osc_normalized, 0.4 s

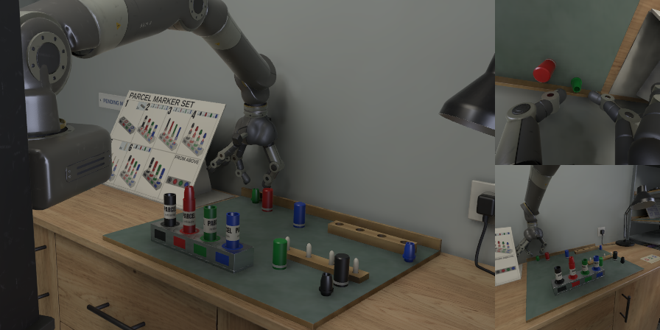R 829 -121 79, 14 1 -99, 27 96 5, 40, tips 0 -33 175, 30 125 157, 0 31 178, -30 124 157. Base. Camera -653 -564 480, 93 29 -23, 31 -95 2

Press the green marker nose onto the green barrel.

[-0.004, 0.001, -0.151, 0.000, 0.000, 0.000, 0.58, 0.000, 0.019, -0.001, 0.000, 0.000, 0.000, 0.000, -0.026, 0.000, 0.000, 0.000, 0.000, 0.000, 0.000, 0.000]
